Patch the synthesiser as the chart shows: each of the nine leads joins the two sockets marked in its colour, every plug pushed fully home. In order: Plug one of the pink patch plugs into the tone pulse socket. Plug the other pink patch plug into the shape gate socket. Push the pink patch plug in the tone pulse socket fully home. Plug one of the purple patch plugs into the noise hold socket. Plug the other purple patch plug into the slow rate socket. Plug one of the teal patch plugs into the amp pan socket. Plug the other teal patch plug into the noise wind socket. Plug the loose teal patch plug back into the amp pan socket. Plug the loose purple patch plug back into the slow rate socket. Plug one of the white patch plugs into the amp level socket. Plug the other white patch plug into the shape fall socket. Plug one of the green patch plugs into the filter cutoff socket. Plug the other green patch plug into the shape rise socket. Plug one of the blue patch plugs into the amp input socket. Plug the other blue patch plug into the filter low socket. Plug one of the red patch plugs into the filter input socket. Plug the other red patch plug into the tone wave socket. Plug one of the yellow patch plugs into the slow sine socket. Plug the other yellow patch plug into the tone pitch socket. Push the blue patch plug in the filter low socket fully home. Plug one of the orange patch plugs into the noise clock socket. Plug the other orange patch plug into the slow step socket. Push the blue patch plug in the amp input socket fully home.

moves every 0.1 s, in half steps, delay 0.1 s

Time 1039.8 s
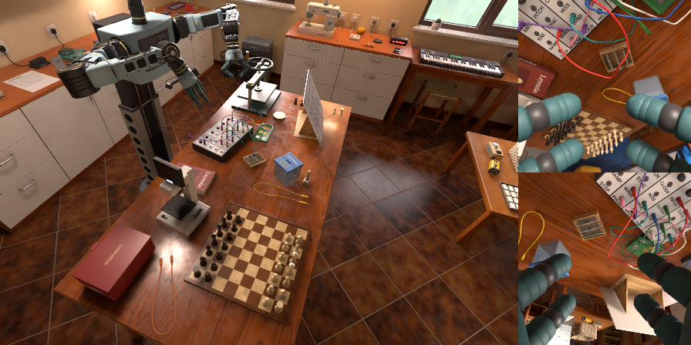C546 R449651500542590514469500595048t518468631i519532631m481532631r481468631e363611448 L481653555514592463595498530025t519520609i519479609m481479609r481522609e465611651

Lt500496498i500507497m500507497r500493497
Lt500501501i500500501m500500501r500500501
Lt500501501i500499501m500500501r500500501
hold
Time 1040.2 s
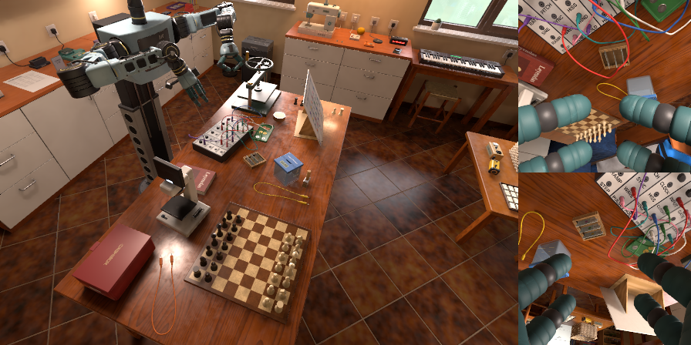C546 R449651500542590513469500595048t518468631i519532631m481532631r481468631e364611448 L477651561517590459593500537016t519516608i519484607m481484608r481516607e461612659

Li500499501m500499501
hold
L497498501
L498498499
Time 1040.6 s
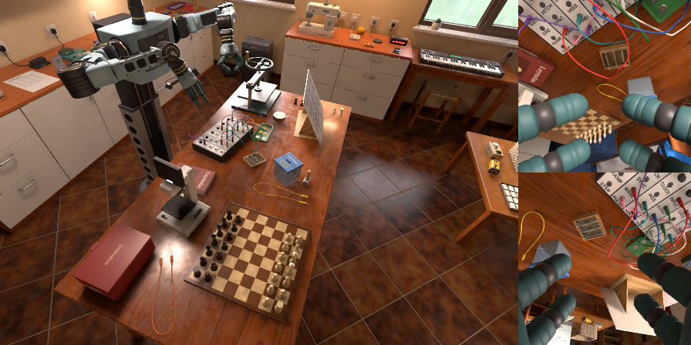C546 R449651500542590513469500595048t518468631i519532631m481532631r481468631e364610448 L477651561516590459593500537020t519518609i519482609m481482609r481518609e461612659

hold
hold
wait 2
Lt500505507i500495507m500494507r500506507
Lt500519518i500480518m500480518r500520518
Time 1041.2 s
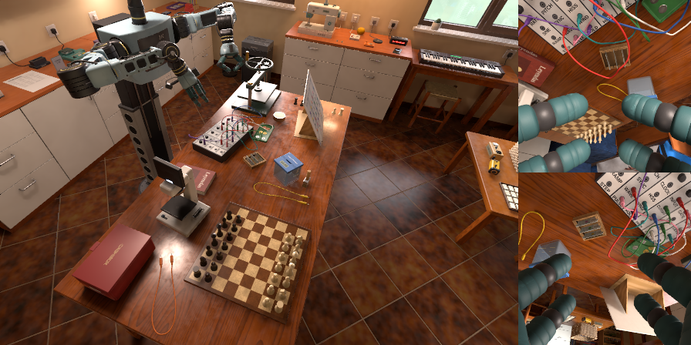C546 R449651500542590513469500595048t518468631i519532631m481532631r481468631e364610448 L477651561516590459593500537020t519518609i519482609m481482609r481518609e461612659

Lt500535521i500463521m500463521r500537521
Lt500539513i500462515m500462515r500538515
Lt500526505i500470506m500469506r500531506
Lt500513500
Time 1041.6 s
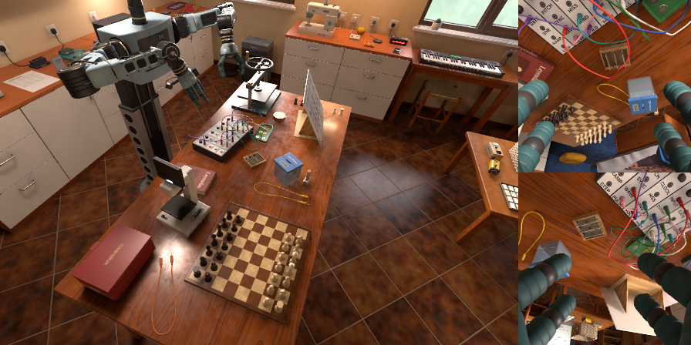C546 R449651500542590513469500595048t518468631i519532631m481532631r481468631e364610448 L477651561516590459593500537096t519557631i519445631m481445632r481554631e461612659

Lt500505499
Lm500498499
Lt500502500
Rt500495501i500505501m500505501r500495501
Rt500484503i500516503m500516503r500484503
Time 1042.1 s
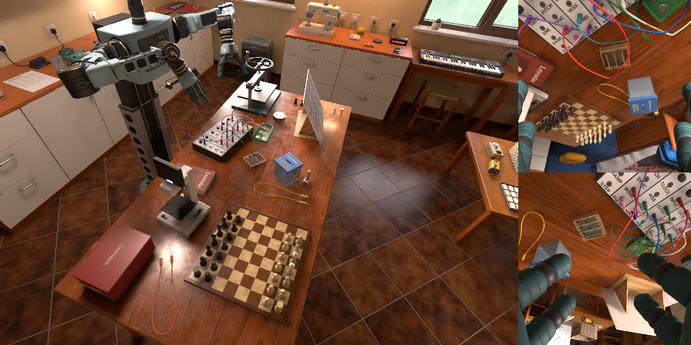C546 R449651500542590513469500595048t518468631i519532631m481532631r481468631e364610448 L477651561516590459593500537112t519566631i519434631m481434631r481566631e461612659

Rt500476501i500527501m500527501r500473501
Rt500473499i500528499m500528499r500472499
Rt500481497i500520497m500520497r500480497
Rt500490498m500511498r500489498
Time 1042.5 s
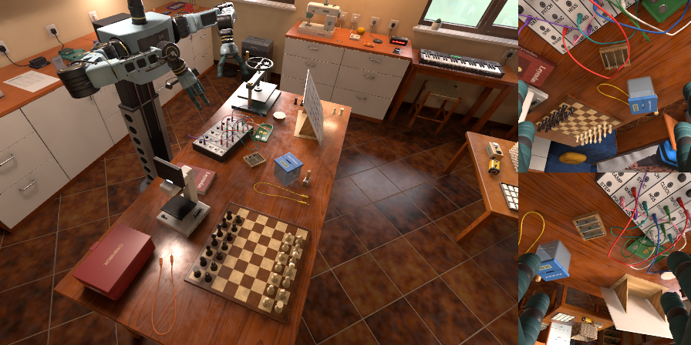C546 R449651500542590513469500595103t518440633i519559633m481559633r481441633e364610448 L477651561516590459593500537112t519567631i519434631m481434631r481567631e461612659

hold
hold
Rt500506500i500494500m500494500r500506500 Lt500494500i500506500m500507500r500494500
Rt500512500i500488500m500488500r500512500 Lt500488500i500512500m500513500r500488500
Rt500512500i500488500m500489500r500511500 Lt500489500m500512500
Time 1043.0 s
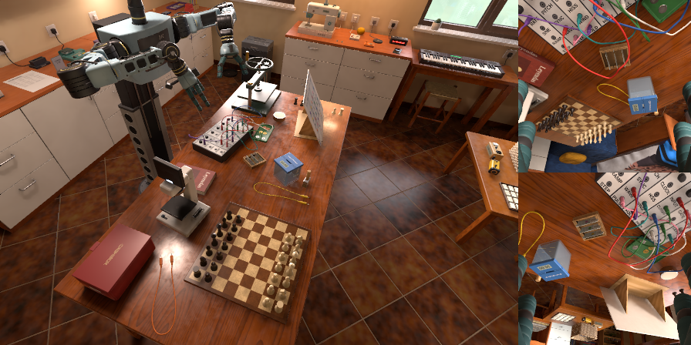C546 R449651500542590513469500595112t518435631i519564631m481565631r481435631e364610448 L477651561516590459593500537112t519565631i519436632m481436631r481565631e461612659

Rt500511500i500489500m500489500r500511500 Lt500489499i500510499m500512499r500490499
Rt500511500i500489500m500489500r500511500 Lt500489500i500510500m500512500r500490500
Rt500511495i500489495m500489498r500511498 Lt500489500i500510500m500512500r500489500
Rt500511489i500489490m500490493r500510493 Lt500488500i500511500m500513500r500489500
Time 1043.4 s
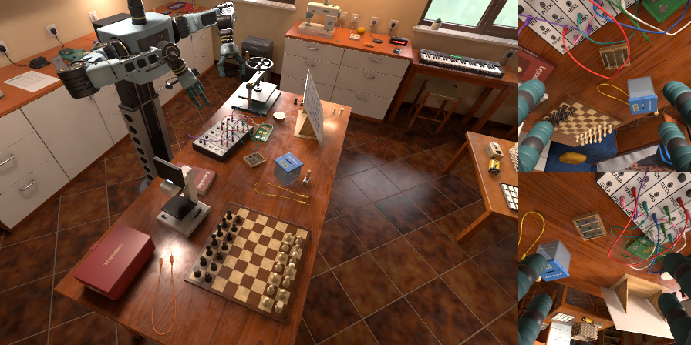C546 R449651500542590513469500595083t518451631i519550631m481551632r481449632e364610448 L477651561516590459593500537084t519549631i519449631m481451631r481552631e461612659

Rt500516482i500483483m500487486r500513486 Lt500488500i500510500m500512500r500489500
Rt500514485i500485484m500485483r500515483 Lt500490500i500510500m500505500r500489500
Rt500510489i500489488m500487486r500513486 Lt500495500i500510500m500505500r500490500
Rt500509494i500492492m500491489r500509489 Lt500497500i500504500m500504500r500495500
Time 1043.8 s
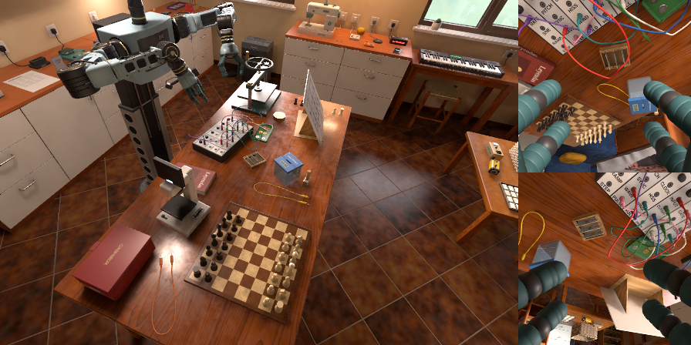C546 R449651500542590513469500595045t519470615i519532617m481535620r481465620e364610448 L477651561516590459593500537058t519535631i519461632m481464631r481539631e461612659

Rt500509497i500492496m500492494r500508494 Lt500499500m500501500r500499500
Rt500503499i500491498m500492497r500508497 Lt500492499i500509499m500510499r500491499
Rt500504500i500498499m500495499r500503499 Lt500499500i500501500m500501500r500499500
Ri500496499m500495499r500505499 Lt500501500i500501500r500499500
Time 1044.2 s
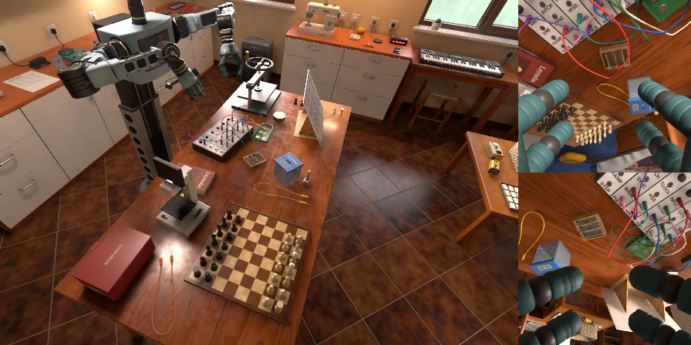C546 R449651500542590513469500595026t519479609i519522610m481523610r481476610e364610448 L477651561516590459593500537048t519531631i519467632m481468631r481533631e461612659

Rt500503499i500497498m500497498r500503498
Rt500506497i500490495m500491495r500510495 Lm500499500
Rt500502499i500498499m500497499r500503499
Rt500499501i500501501m500500501r500500501
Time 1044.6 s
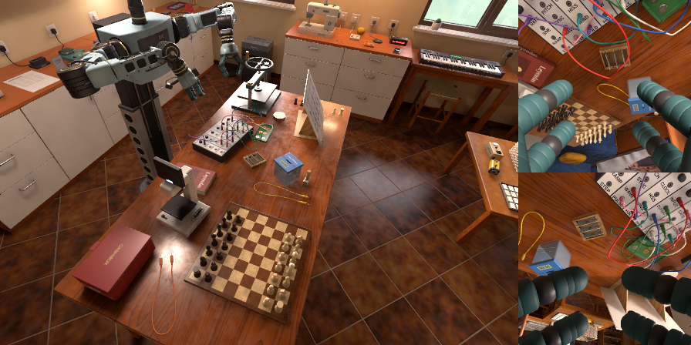C546 R449651500542590513469500595017t519483608i519517608m481518608r481482608e364610448 L477651561516590459593500537047t519532631i519468631m481468631r481531631e461612659

hold
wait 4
R496498498
hold
hold
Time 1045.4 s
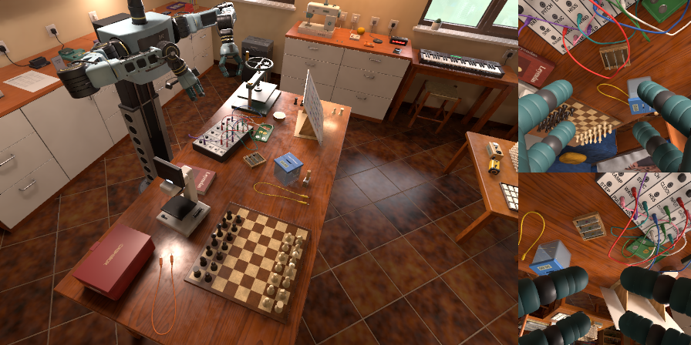C546 R448651499542590513469500595019t519482609i519518609m481518609r481482609e363611448 L477651561516590459593500537047t519532631i519468631m481468631r481532631e461612659

hold
hold
B500498503
B502494512
B504488525
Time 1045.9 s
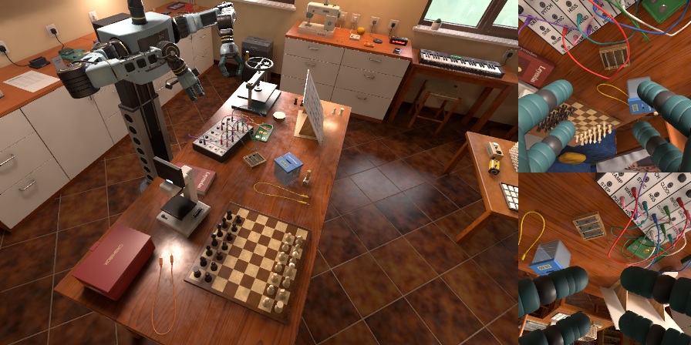C546 R449651500542590514469500595019t519482609i519518609m481518609r481482609e363611448 L477651561517590459593500538047t519532631i519468631m481468631r481532631e461612659

B507482538
B509476550
B510471560
B512467567
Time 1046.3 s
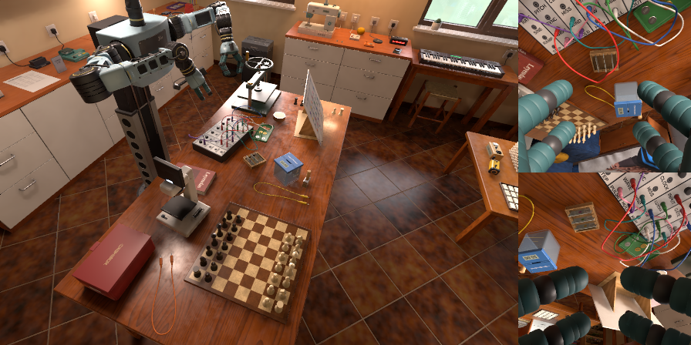C546 R457651502540590519457500590019t519482609i519518609m481518609r481482609e376611441 L478651567521590462587500549047t519532631i519468631m481468631r481532631e451612661

B513464573
B514462577
B514462578
B514463576
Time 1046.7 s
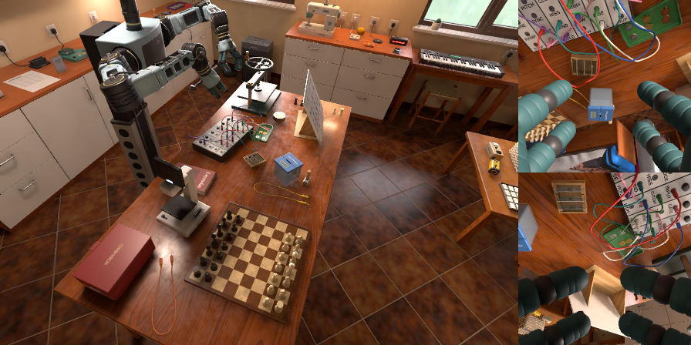C546 R470651507535590527439500579019t519482609i519518609m481518609r481482609e404611431 L476651575529590467575500567047t519532631i519468631m481468631r481532631e430612662

B514465572
B512468566
B510472558
B508477548
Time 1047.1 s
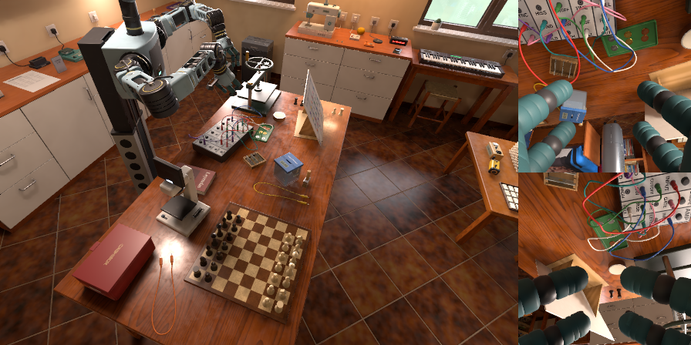C546 R482651515528590534424500565019t519482609i519518609m481518609r481482609e433611427 L474651583535590474559500580047t519532631i519468631m481468631r481532631e410612658

B506483536
B504489523
hold
hold
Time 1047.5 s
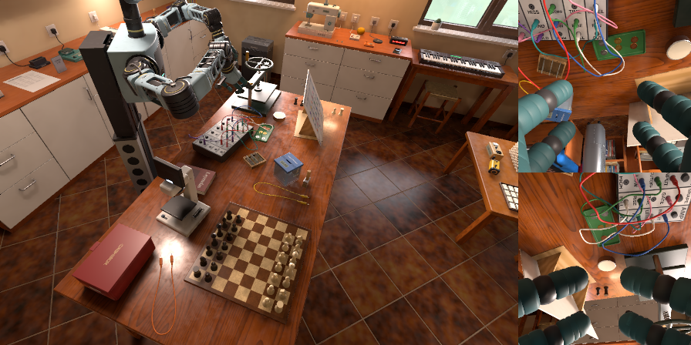C546 R486651520525590536418500557019t519482609i519518609m481518609r481482609e448611428 L472651586538590477551500586047t519532631i519468631m481468631r481532631e400612655

hold
hold
hold
hold
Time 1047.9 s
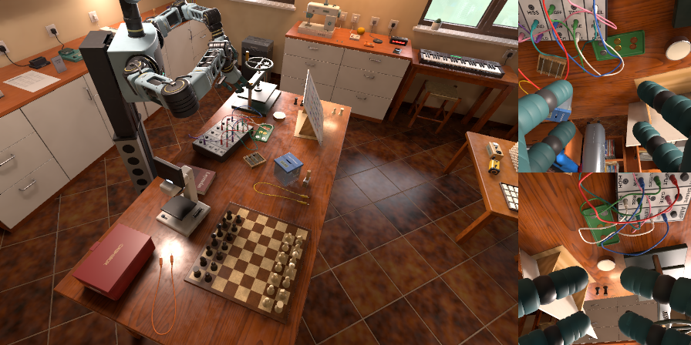C546 R486651520525590536418500557019t519482609i519518609m481518609r481482609e449611428 L472651587538590477552500586047t519532631i519468631m481468631r481532631e400612655

R514522465495508507500
R529542434491518511500
R542558409487524516500
R547564400484528517500
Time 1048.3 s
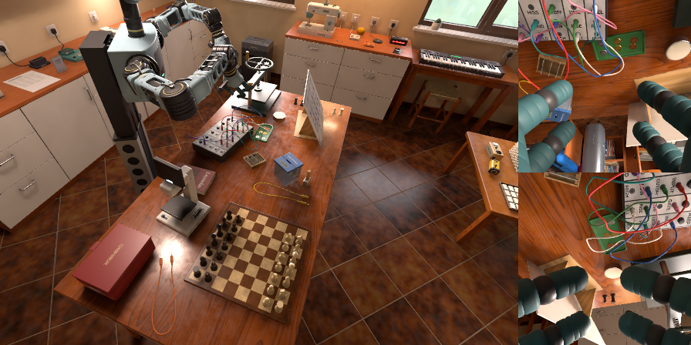C546 R489655514524592532421499562019t519482609i519518609m481518609r481482609e447612426 L472651587538590477552500586047t519532631i519468631m481468631r481532631e400612655

R549566397484528519500
R548566399484528519500
R548566399482526517500
R548566399482528517500e497512497
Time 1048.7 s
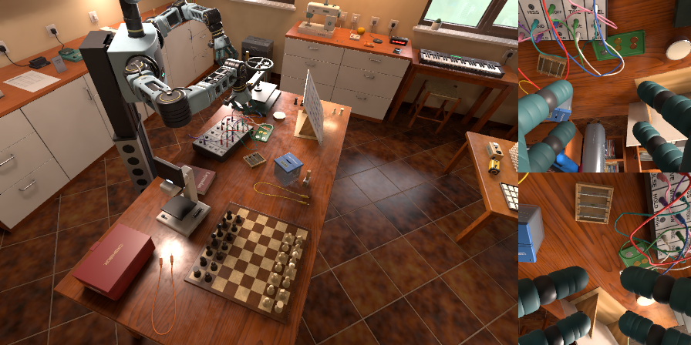C546 R497666497517596521432496574019t519482609i519518609m481518609r481482609e444616423 L472651587538590477552500586047t519532631i519468631m481468631r481532631e400612655

R548566399482528517500e502510501
R548566399484528517500e510506508
R548566399484528517500
R547566400482526517500
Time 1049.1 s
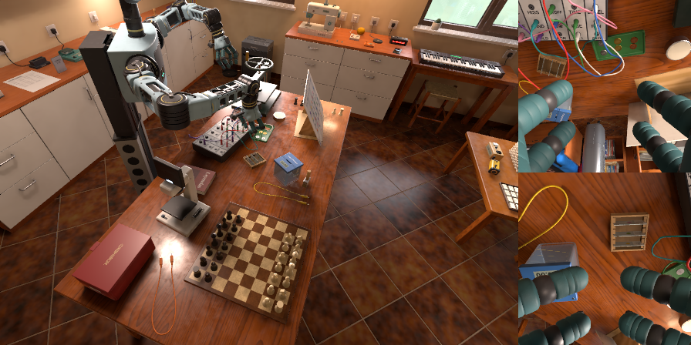C546 R506678480509599510445496584019t519482609i519518609m481518609r481482609e444618422 L472651587538590477552500586047t519532631i519468631m481468631r481532631e400612655

R542574413483524515500
R532586431487518512500
R519602458491512507500
R508616480
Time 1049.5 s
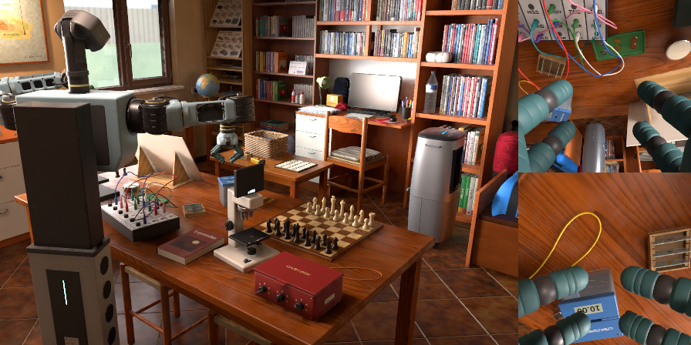C517 R469631715499600501401499490019t519482609i519518609m481518609r481482609e485561640 L342591718534590528437500578047t519532631i519468631m481468631r481532631e253552673

R506626498
R500626498e483538527
R498608498e481534529
R498584498
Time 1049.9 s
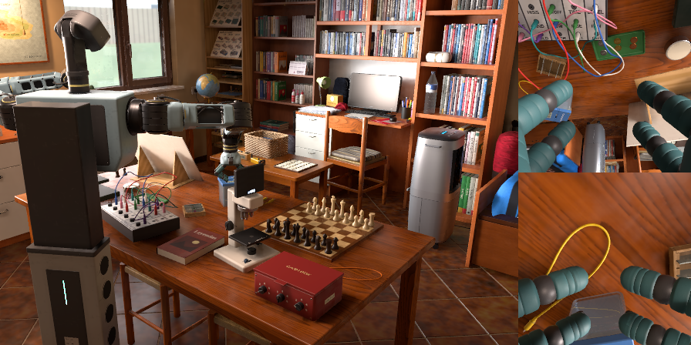C517 R471652715500600499400500491019t519482609i519518609m481518609r481482609e482567644 L341591718534590528437500578047t519532631i519468631m481468631r481532631e253552673

R496550500
R496524498
hold
R498500498502500500500
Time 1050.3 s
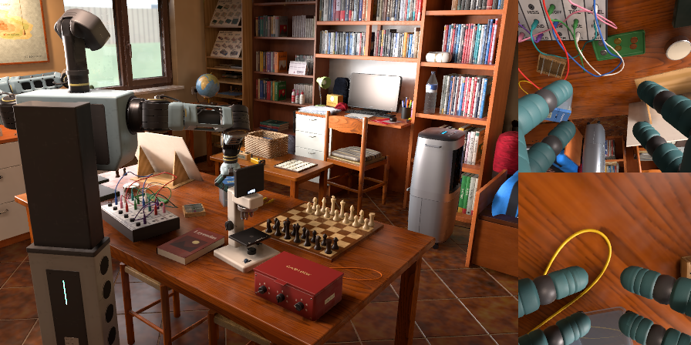C517 R471661715500600499400500491019t519482609i519518609m481518609r481482609e480571647 L342591718534590528437500578047t519532631i519468631m481468631r481532631e253552673

hold
hold
R497528514500522500500
R497558530500542500500
R494582542500558500500
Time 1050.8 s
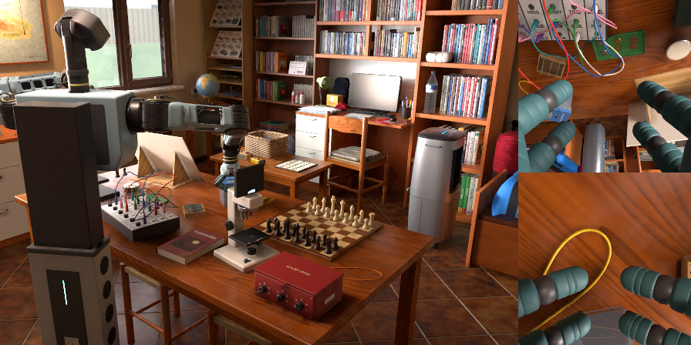C517 R471662715500600500400500494019t519482609i519518609m481518609r481482609e480572648 L341591718534590528437500578047t519532631i519468631m481468631r481532631e253552673

R494588542502560500500
R495586530502544498500
R497582516502526498500
R498574504
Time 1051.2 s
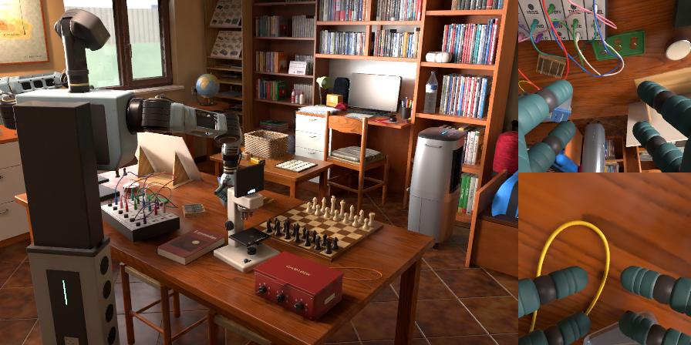C517 R471676722499600499403499525019t519482609i519518609m481518609r481482609e471581657 L341591718534590528437500578047t519532631i519468631m481468631r481532631e253552673

R498566500
R498550498
R498536498
hold
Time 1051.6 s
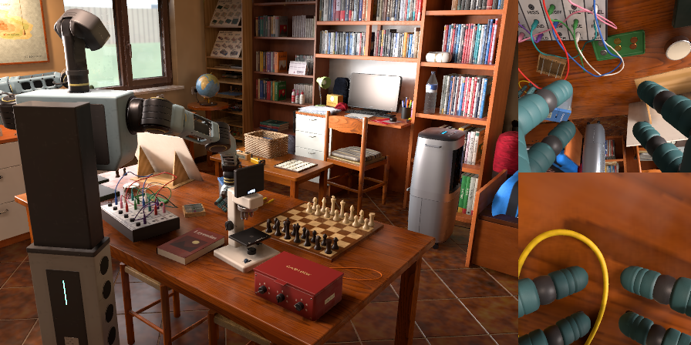C517 R470688723500600499404500530019t519482609i519518609m481518609r481482609e463589660 L341591718534590528437500578047t519532631i519468631m481468631r481532631e252552673

R500508498
hold
hold
Rm500501501
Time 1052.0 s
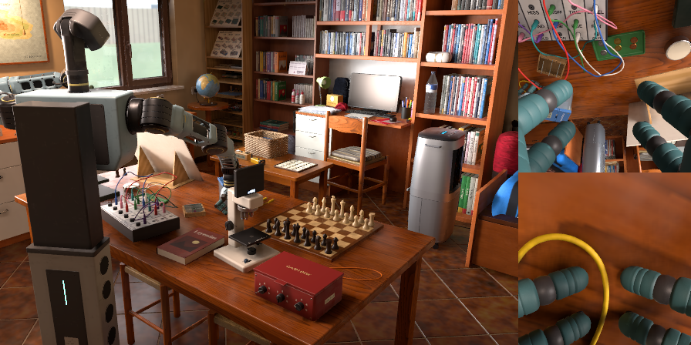C517 R470690723500600500404500530019t519482609i519518609m481517609r481482609e461591661 L341591718534590528437500578047t519532631i519468631m481468631r481532631e253552673

Rt500499501i500501501r500500501
Rt500504501i500496501m500496501r500504501
hold
Rt500505500i500495500m500495500r500505500
Rt500505500i500495500m500495500r500505500
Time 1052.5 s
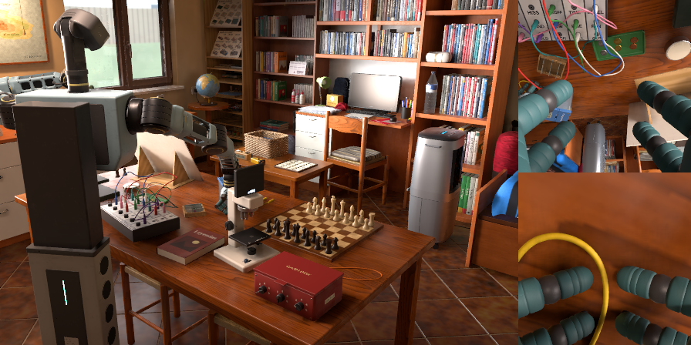C517 R470690723500600500404500530012t519486609i519514609m481514609r481485609e460591661 L341591718534590528437500578047t519532631i519468631m481468631r481532631e253552673

Rt500505500i500495500m500495500r500505500
Rt500504501i500496501m500496501r500504501
Rt500504501i500496501m500496501r500504501
Rt500504501i500496501m500496501r500504501
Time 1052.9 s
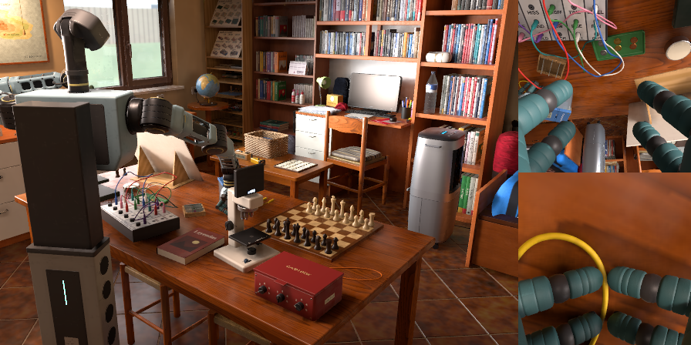C517 R470690723500600500404500530001t519492608i519509608m481509608r481491608e460591661 L341591718534590528437500578047t519532631i519468631m481468631r481532631e253552673

Rt500505500i500496500m500495500r500505500
Rt500505500i500495500m500495500r500505500
Rt500505500m500495500r500505500
Rt500501499i500499499m500494499r500506499
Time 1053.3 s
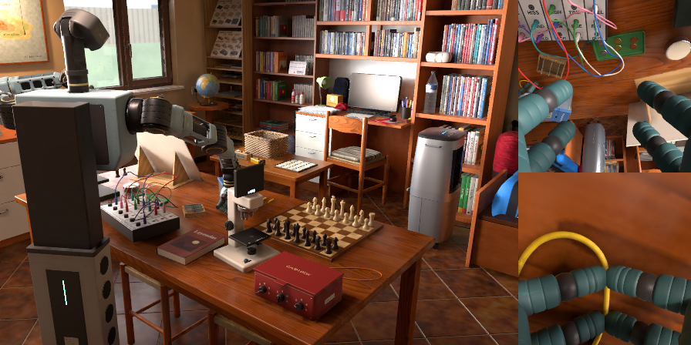C517 R470689723500600500404500530000t519495610i519508610m481506610r481493610e461591661 L341591718534590528437500578047t519532631i519468631m481468631r481532631e253552673

Rt500500499
Rt500503497i500496497m500496497r500504497
Rt500505497i500494496m500495496r500506496
hold
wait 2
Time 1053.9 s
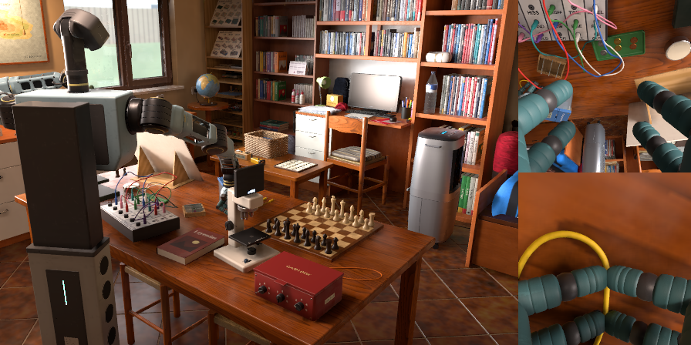C517 R470689723500600500404500530000t519495610i519508610m481506610r481494610e461591661 L341591718534590528437500578047t519532631i519468631m481468631r481532631e253552673

R500498496t500507494i500489492m500489492r500510492
R500490496t500512490i500483485m500483485r500517485
R500480496t500515486i500478478m500479478r500521478e518480499
R498472498
R498462496
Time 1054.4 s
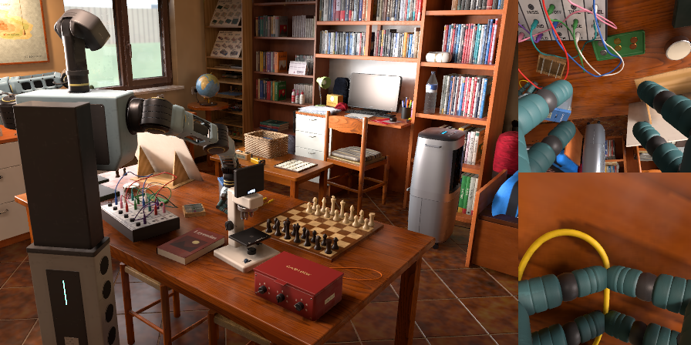C517 R470689723500600500404500530000t519496609i519507609m481505610r481494610e462590660 L342591718534590528437500578047t519532631i519468631m481468631r481532631e253552673

R498460496
R500470496
R500484498
hold
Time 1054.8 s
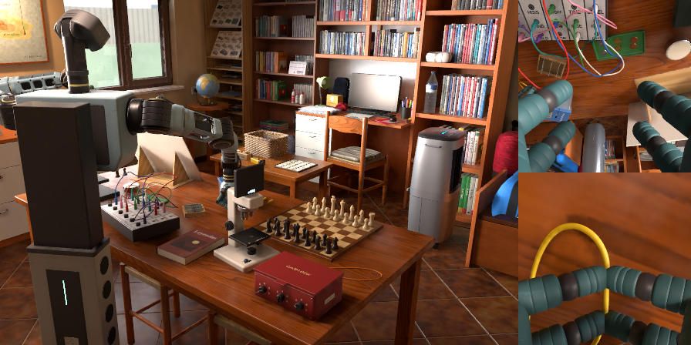C517 R470683723500600500404500530000t519496609i519507609m481505610r481494610e467585659 L341591718534590528437500578047t519532631i519468631m481468631r481532631e253552673

hold
hold
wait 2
Rt500514488m500494502r500506502
Rm500505506r500496506
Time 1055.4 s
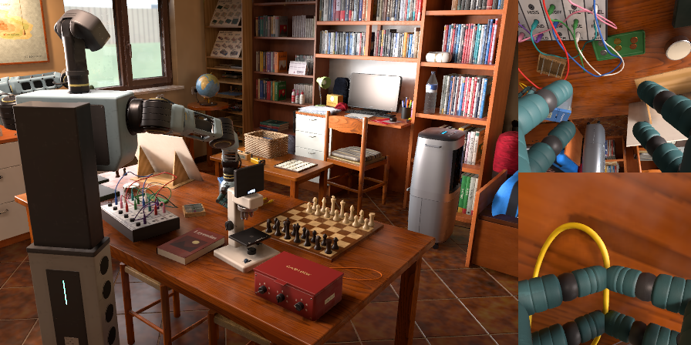C517 R470682723500600500404500530000t519496609i519507609m481505610r481494610e467585659 L341591718534590528437500578047t519532631i519468631m481468631r481532631e253552673

Rm500505506r500495506
Rm500507506r500493506
Rm500506505r500494505
Rm500505505r500495505
